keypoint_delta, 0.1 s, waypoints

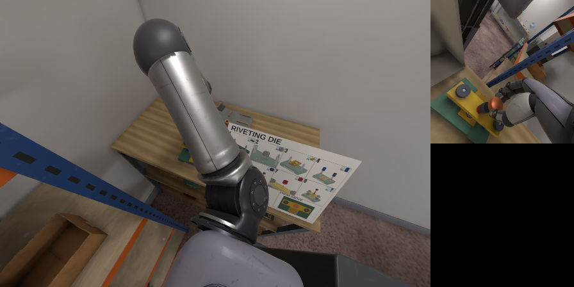R -78 497 371, 0 100 1, -43 1 -90, 22, tips 12 22 104, 21 56 105, 4 57 105, -9 37 46. Base. Head -67 55. Camera 649, 0 82 57, 100 0 0

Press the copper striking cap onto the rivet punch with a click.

R499509499493500486505499511t504530487i496483494m500487494r500500500 B500500500 E503499
